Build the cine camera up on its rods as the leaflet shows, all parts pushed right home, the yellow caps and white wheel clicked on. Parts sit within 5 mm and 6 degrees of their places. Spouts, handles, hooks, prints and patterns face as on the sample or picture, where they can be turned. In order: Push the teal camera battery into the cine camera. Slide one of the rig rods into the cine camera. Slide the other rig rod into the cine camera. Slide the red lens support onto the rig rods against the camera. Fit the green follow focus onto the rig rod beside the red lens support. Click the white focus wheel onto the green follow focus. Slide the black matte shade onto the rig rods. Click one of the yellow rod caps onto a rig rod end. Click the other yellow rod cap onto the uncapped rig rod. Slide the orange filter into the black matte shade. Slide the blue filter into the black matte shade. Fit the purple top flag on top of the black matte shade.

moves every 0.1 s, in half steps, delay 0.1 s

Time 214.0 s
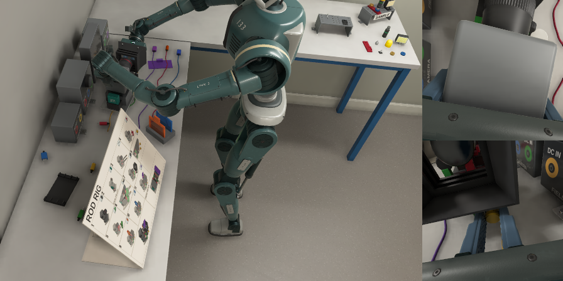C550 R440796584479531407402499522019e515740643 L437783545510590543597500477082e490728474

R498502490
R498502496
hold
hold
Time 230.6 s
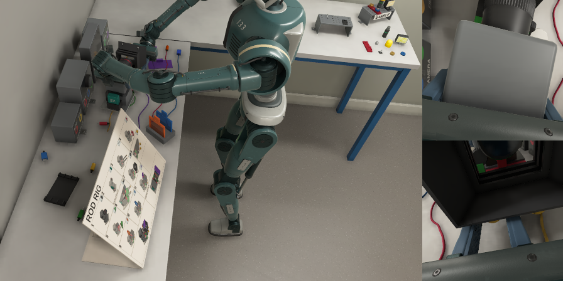C550 R454796578480531407402500521032e519732652 L437783544510590543597500477082e486712474

Le496468518
Le496474520
hold
hold
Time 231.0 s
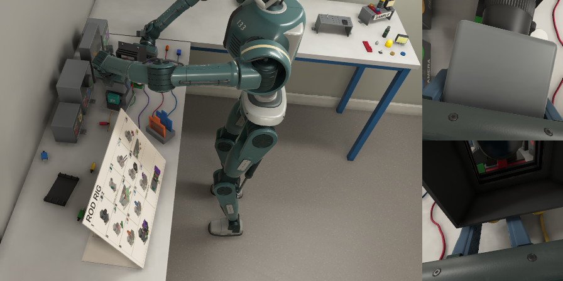C550 R454796578480531407402500521032e519732652 L437783544510590543597500477082e485705477

hold
hold
R500500510 L502514506
R502500520 L502516506
R506498536 L502518508
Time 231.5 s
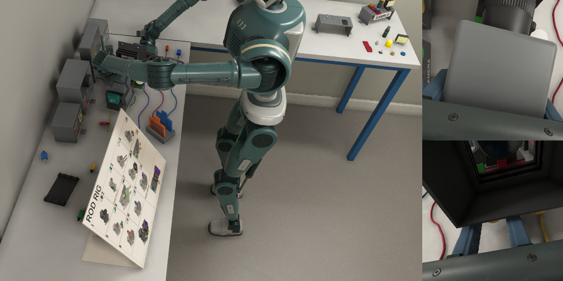C550 R454796578480531407402500521032e519732652 L437783544510590543597500477082e485704477

R510494546502500500515e514482524 L502520508
R514478552506502502500e522466538 L502522508
R518456550510502504500e534448550
R520428542516504508500e544426558 L504524510
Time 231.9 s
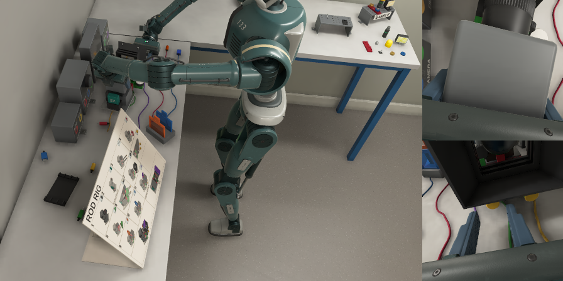C550 R456794587479533408402499521042e522728657 L437783544510590543597500477082e485704477

R520406532522506510500e552414558 L504526510
R522392524526506510500e558408552
R524390520526506510500e560412542
R524398512526508508500
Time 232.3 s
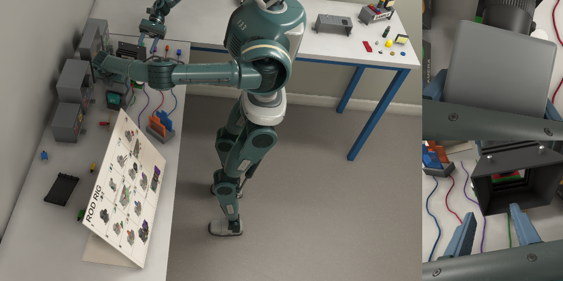C550 R461775594473545415404489524047e533711669 L437783544510590543597500477082e485704477

R524410498526510504500
R522440472524512498500e522444506
R518470450520514492500e490450492
R514494446514514488500e466450480
